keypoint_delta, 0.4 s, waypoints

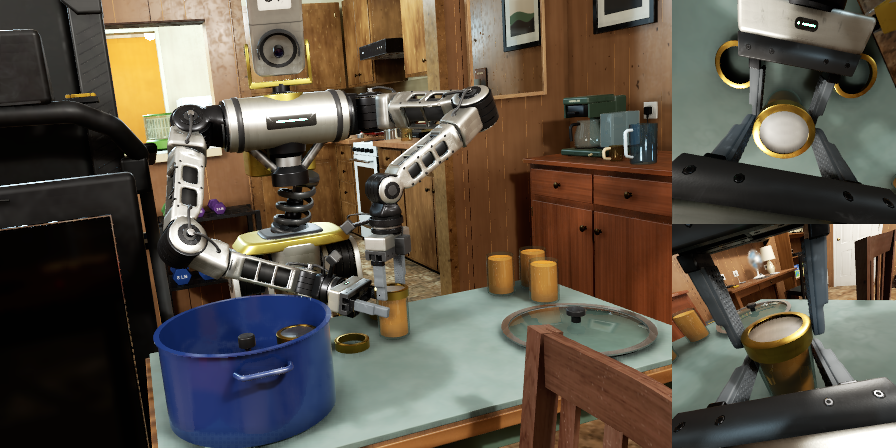R 77 416 1243, 86 17 -48, -49 0 -87, 65. L 80 378 1241, 0 100 1, 54 0 84, 71. Base. Camera 492, -2 18 98, 100 9 0

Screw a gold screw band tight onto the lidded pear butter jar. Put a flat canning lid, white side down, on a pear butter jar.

R500500500497500494503500505 L500501500528501425476501575
